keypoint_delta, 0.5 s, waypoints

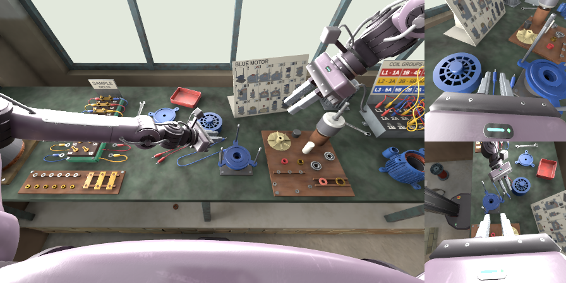R 207 321 342, -57 82 -3, -4 0 100, 23. L 17 544 405, 69 59 41, 52 0 -86, 20. Base. Head 2 55. Camera 589, 0 82 58, 100 0 0

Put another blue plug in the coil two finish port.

R500500500 L512531508502498500502498500 B500500500 E500500
